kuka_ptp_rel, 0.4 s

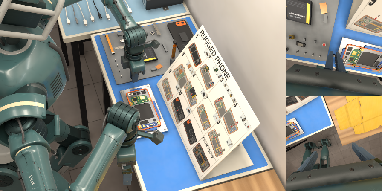R joints 104 81 -73 127 -68 113 -128, 300 -328 253, 0 0 -100, 0 -100 0, 110. L joints 76 40 -85 116 79 -91 85, 389 126 51, 0 0 -100, 16 -99 0, 8. Torso joints 341. Base. Camera 233 -949 1360, 11 60 -79, 99 -14 2

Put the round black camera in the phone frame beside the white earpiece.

L: PTP_REL {A1 -0.62, A2 -7.47, A3 -0.35, A4 -3.15, A5 -1.25, A6 -0.45, A7 3.71}
L: GRIP(7.0)
